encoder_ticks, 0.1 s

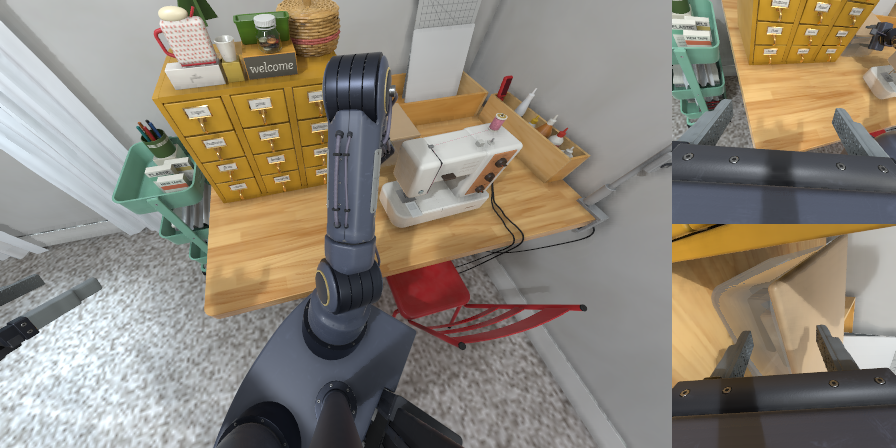R joints 38 22 -43 107 134 29 -49, 269 -727 162, 45 -70 -56, 30 -47 83, 69. L joints -16 0 -8 109 41 55 105, 413 62 385, 26 -81 -52, -90 -41 18, 110. Torso joints 464. Camera 7 -61 714, 27 -46 -84, -86 -51 0
2478,2293,1559,3271,3578,2376,1489,69,1860,2049,1952,3285,2517,2675,3248,110,464

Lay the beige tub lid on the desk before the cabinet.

2482,2318,1555,3259,3598,2393,1479,69,1860,2049,1952,3285,2517,2675,3248,110,464
